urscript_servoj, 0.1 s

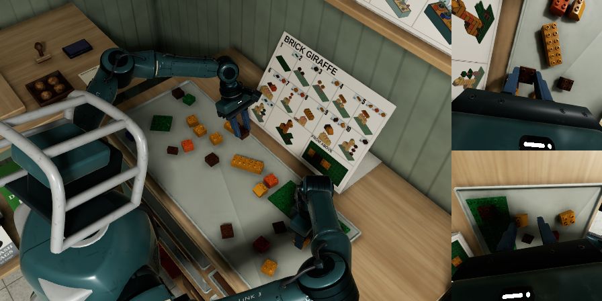R joints 114 25 -127 91 -66 66 -53, 496 -133 75, 0 0 -100, -96 -29 0, 43. L joints 102 42 -117 69 124 -66 -64, 577 260 71, 5 -33 -94, -99 -16 0, 30. Torso joints 337. Base. Camera -1 -532 1140, 35 54 -77, 83 -55 -1
servoj([1.9916, 0.4358, -2.2089, 1.5855, -1.1578, 1.1477, -0.9244]) # right
rq_move(154) # right
servoj([1.7806, 0.7353, -2.0405, 1.2015, 2.1559, -1.1597, -1.1173]) # left
rq_move(185) # left
set_torso([0.337])
set_base([0.000, 0.000, 0.0000])

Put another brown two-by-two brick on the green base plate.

servoj([2.0069, 0.5009, -2.1839, 1.7472, -1.2251, 1.1419, -0.8796]) # right
servoj([1.7854, 0.6471, -2.0471, 1.2393, 2.1564, -1.1073, -1.0107]) # left
rq_move(255) # left
set_base([0.000, 0.000, -0.0001])
